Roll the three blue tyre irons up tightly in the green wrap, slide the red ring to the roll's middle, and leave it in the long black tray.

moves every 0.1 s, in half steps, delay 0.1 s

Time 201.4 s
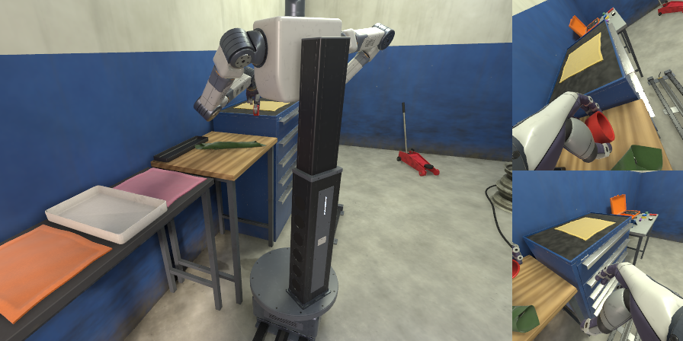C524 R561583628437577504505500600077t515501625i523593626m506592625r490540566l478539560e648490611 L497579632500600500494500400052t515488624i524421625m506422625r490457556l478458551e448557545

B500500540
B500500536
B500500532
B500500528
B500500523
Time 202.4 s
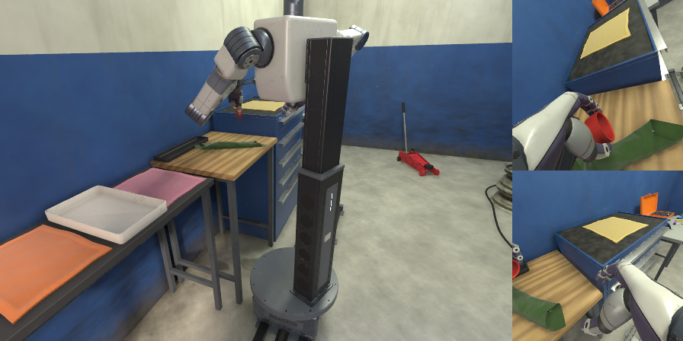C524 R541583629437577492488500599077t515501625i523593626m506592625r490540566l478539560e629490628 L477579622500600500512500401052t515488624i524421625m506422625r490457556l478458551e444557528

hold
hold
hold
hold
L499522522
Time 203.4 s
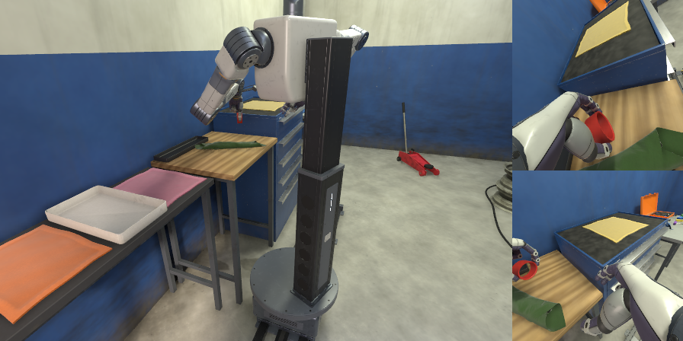C524 R541583629437577493488500599077t515501625i523593626m506592625r490540566l478539560e630490628 L478591634500600499510499401052t515488624i524421625m506422625r490457556l478458551e450557534

L501552549502502501500e521490530
L501552549e512474536
L501552549502502501500e505464540
L500552547501502498500e509464542
L498550537e512472535
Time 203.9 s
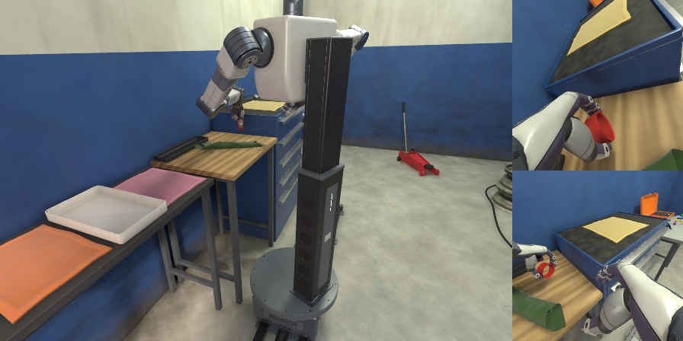C524 R541583629437577493488500599077t515501625i523593626m506592625r490540566l478539560e630490628 L478606647500600499508499400052t515488624i524421625m506421625r490457556l478458551e454551543

L497548525e514478527
L499546511502500501500e512486517
L498542504e508492511
L500534500e506494507
L500524500e504496506
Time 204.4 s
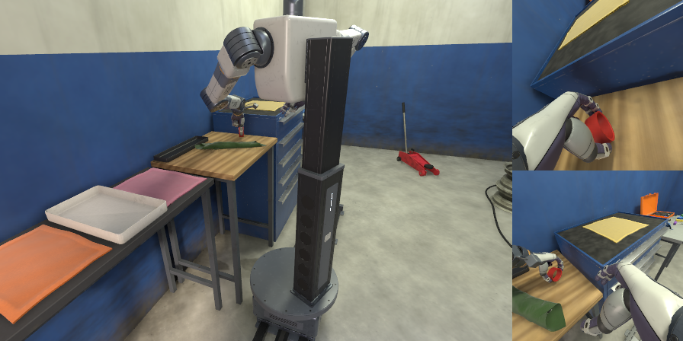C524 R541583629437577493488500599077t515501625i523593626m506592625r490540566l478539560e630490628 L477617650500600500508500400052t515488624i524421625m506422625r490457556l478458551e457547548

L500516500
L500514500
hold
hold
hold
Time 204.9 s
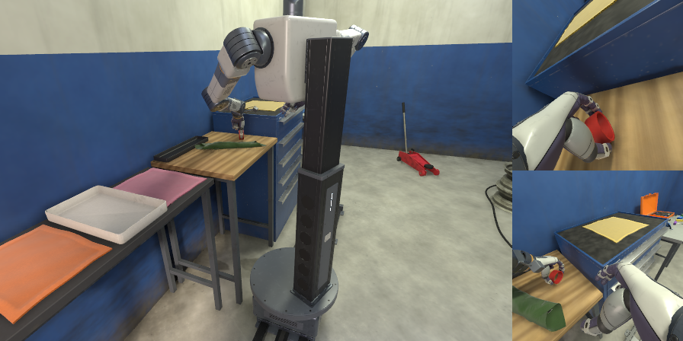C524 R541583629437577493488500599077t515501625i523593626m506592625r490540566l478539560e630490628 L478619650500600500508500400052t515488624i524421625m506421625r490457556l478458551e458547549

L500502500t500484498i499508499m500508499
L500504500t499500500i500501500m500501500
L500504500t500502500i500498500m500498500
Lt500504500i500496500m500496500
Lt501508500i500489500m500489500r500501502l500501501
Lt501509500i500489500m500488500r500503503l501503503
Lt500505500m500492500r500502506l501502505
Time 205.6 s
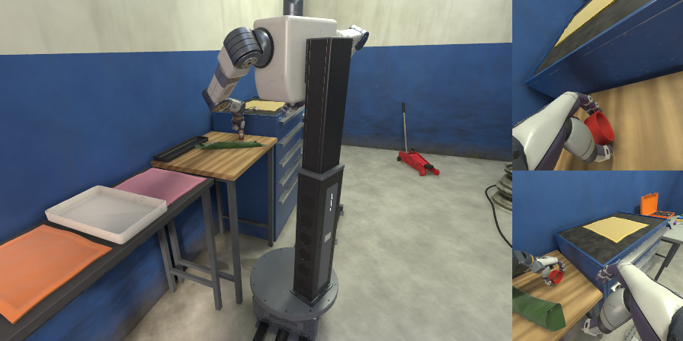C524 R541583629437577493488500599077t515501625i523593626m506592625r490540566l478539560e630490628 L477620650500600500508500400071t515497625i524411626m507411626r490459558l478460552e458547549

Lt500501500i500498500m500498500r500501504
Lt500499500l500500502
Lr500500502l500500502
Lt500499500r500500502
Lr500500502
Lr500500502l500500502
Lr500500502
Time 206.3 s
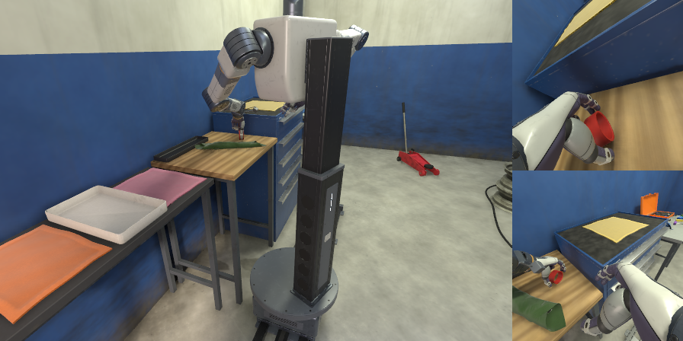C524 R541583629437577493488500599077t515501625i523593626m506592625r490540566l478539560e630490628 L478619650500600500508500400074t515498624i524409625m507409626r490460565l478461559e458547549

Lr500500502
Ll501500501
Rt500497500i500502500m500503500 L500496500t500504500i500496500m500496500
L500474500
Rt500498500i500502500 L500450500
L499440497
L493446492e464478492
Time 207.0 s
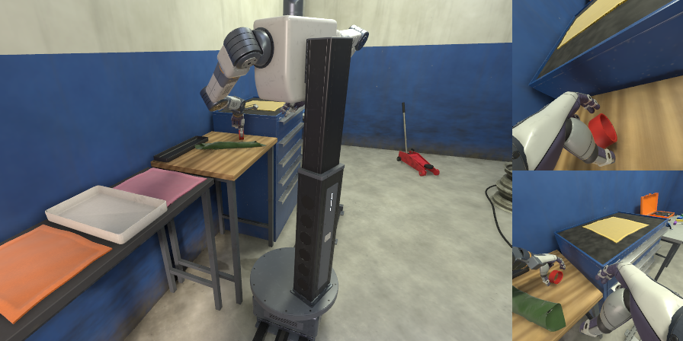C524 R541583629437577493488500599082t515498625i524595626m506595625r490540566l478539560e630490628 L478613650500600500508500400082t515502624i524405626m507405626r490460566l479461560e454545548

L483460479500500496500e451480481
L471480462501500489500e442490464
L462496449500500487500
R495502497 L457502442501500485500
R471514491501502494500 L456506439501500485500
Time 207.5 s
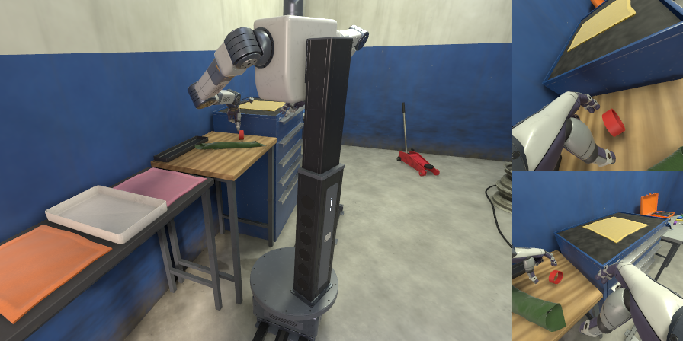C524 R541583629437577493488500599082t515498625i524595626m506595625r490540566l478539560e630491628 L472606641507600501509500400082t515502624i524405626m507405626r490460566l479461560e440544538

R445526485501502487500 L456506439501500485500
R432534481501502485500 L457506440501502485500
R432534481501502485500 L456506439501500485500
R429534478502502486500 L456508439501500485500
R429534478503502484500 L457508442500500487500e465494439
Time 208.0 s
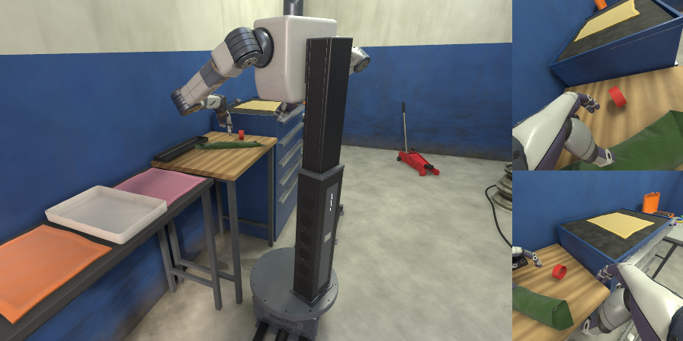C524 R527590625445583494490500599082t515498625i524595626m506595625r490540566l478539560e631529620 L461607625520598502509500400082t515502624i524405626m507405626r490460566l479461560e429546520

R428534479503502484500 L458508445500500487500e467490443
R428534479501502485500 L463508452501500487500
R430534480501502485500e414598482 L477510469
R431534483501502485500e410582484 L489512486
R437530488501502487500e418564486 L499512497498500499500
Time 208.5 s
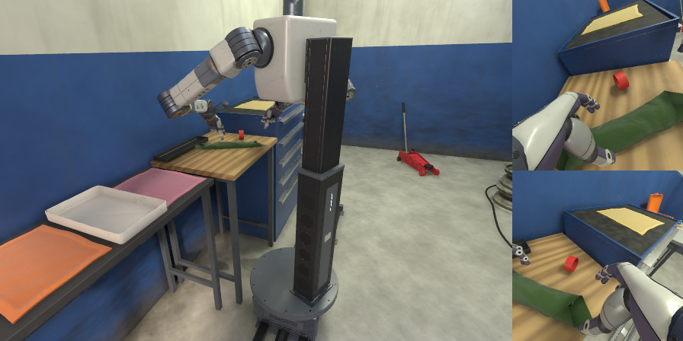C524 R507600619458591496492500600082t515498625i524595626m506595625r490540566l478539560e611558614 L452610613529596503509501400082t515502624i524405626m507405626r490460566l479461560e424545509

R443526489502500490500 L500512500
R447524491502500492500 L500508500
R446522492502500492500 L500504500
R448522493502500492500
R448522493500500491500
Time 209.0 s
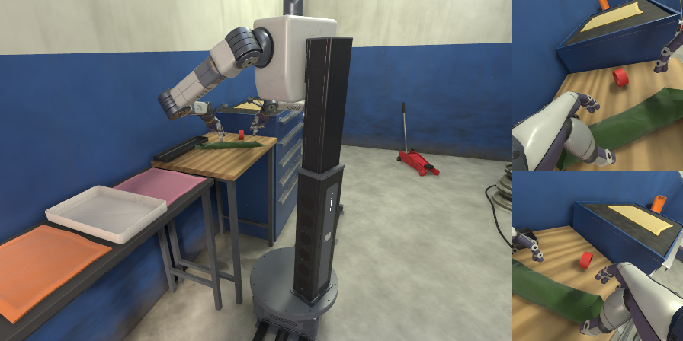C524 R493607617466594498492500600082t515498625i524595626m506595625r490540566l478539560e593569610 L452611613529596502509500400082t515502624i524405626m507405626r490460566l479461560e424546510

R447522495499500493500
R450522494501500494500e441516494
R469514494
R489504499501500498500
R500500500
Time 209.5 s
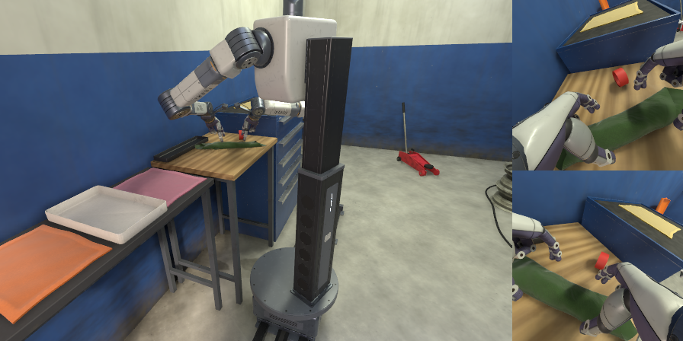C524 R483611616471596498492500600082t515498625i524595626m506595625r490540566l478539560e581573608 L452612613529596502509500400082t515502624i524405626m507405626r490460566l479461560e424546510

hold
R500502500 L500502500
R500518500 L499518497
R501536498 L499536497
R502542496 L501544498
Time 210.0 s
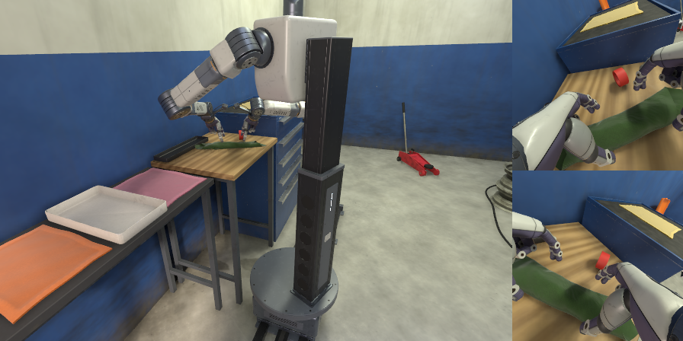C524 R483615616471596498492500600082t515498625i524595626m506595625r490540566l478539560e582573607 L452615613529596502509500400082t515502624i524405626m507405626r490460566l479461560e425547510

R502540496 L501540498
R501534498 L501534498
R500528500 L500528500
R500516500 L500516500
L500506500
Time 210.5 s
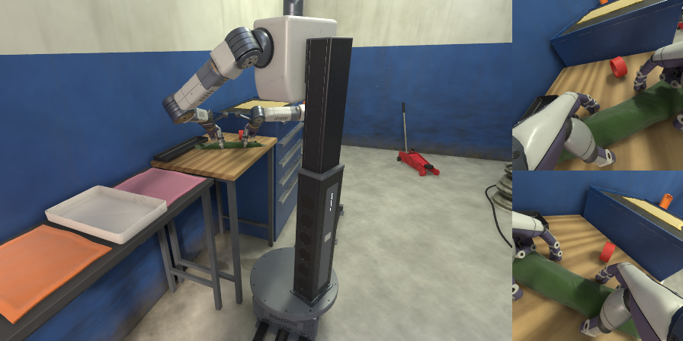C524 R484623616471596498492500600082t515498625i524595626m506595625r490540566l478539560e582574605 L452622613529596502509500400082t515502624i524405626m507405625r490460566l479461560e428550511

hold
hold
Lm499499500
Rt500505500i500496500m500493501 Lt500494500i500505500m499506500
Rt500511500i500490500m500487501 Lt500488500i500511500m499512500
Rt500511500i500490500 Lt500489500i500511500
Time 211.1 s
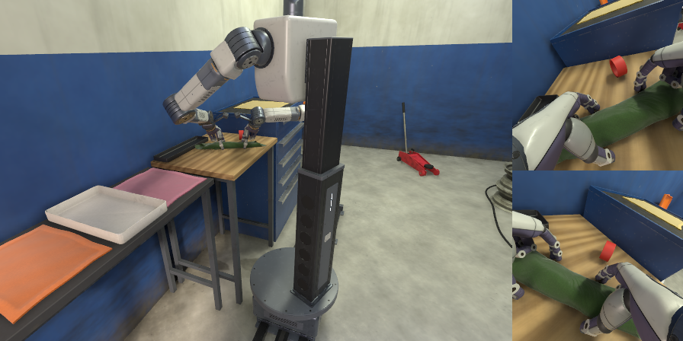C524 R484623616471596498492499600073t515503625i523590626m507592625r490540566l478539560e582574605 L452623613529596503509501400072t515496625i524410626m506408625r490460566l479461560e428550510

Rt500510500i500490500m500488500 Lt500489500i500511500m500512500
Rt500510500i500489500m499488500 Lt500490500i500512500m500512500
Rt500509500i500489500m499488500 Lt500490500i500512500m500512500
Rt500509500i500488500m499487500 Lt500490500i500512500m500512500
Rt500510500i500487500m500487500 Lt500503500i500513500m500512500
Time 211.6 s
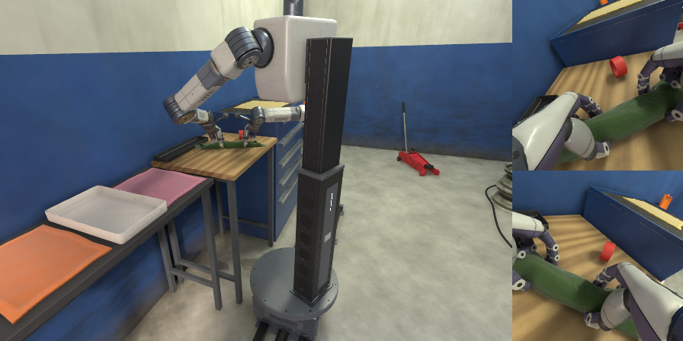C524 R484622616471596498492499600045t515515625i524574626m506577626r490540566l478539560e582574605 L452623613529596503509501400044t515484625i524426626m507424625r490460566l479461560e428550511

Rt500511499i500486499m500487499 Li500511500m500512500
Rt500504499i500496499m500496499 Li500499499m499512500
Rt501515497i499492497m499492497r500500497l501501498 Lt500493499i499504498m499500499
Rt502523495i498489497m499489496 Lt501483498i499507498m499502498r500500498l500500498
Rt502524495i498488497m499488496r500500497l501500497 Lt501476496i499511498m499505497r500500497
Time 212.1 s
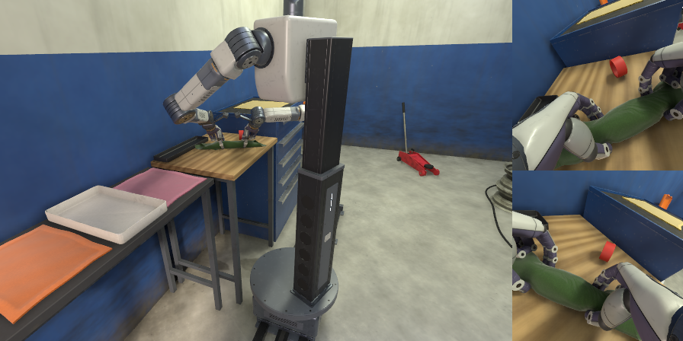C524 R484622616471596498492499600035t514519624i524567625m506571625r490540564l479540558e582574605 L452623613529596503509500400038t515486624i524434625m506432625r490460565l479461559e428550511

Rr500500497l501500498 Lt502476496i499511498m500508498l501500497
Rr500500497l500500498 Lt501482496i498512497m500508498r500500497
Ri499491498m500493499r500500497l500500498 Lt501485497r500500497l501499497
Rt501515496i499490497r500500497l500500498 Lt500491498i499508498m500505499
Rt501516496i499489497m500492499l500501498 Lt500495499i500505499m500502500r500499497
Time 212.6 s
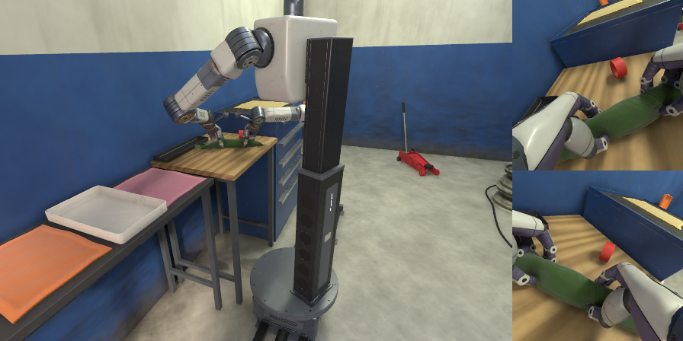C524 R484622616471596498492499600022t516527623i524563625m506565624r490540560l479540555e582574605 L452622614529596503509501400025t515477624i524439625m506436624r490460561l479460555e428550511

Rr500501497l500501498 Lm500502500r500499499l500499499
Rt501517496i498489497m499492498l500501498
Rt501517495i498488496m499492497l500501498 Lr500500501l500500501
Rr500501499 Lt500493499
Rl500501499 Lt500492499i499506499m500504499
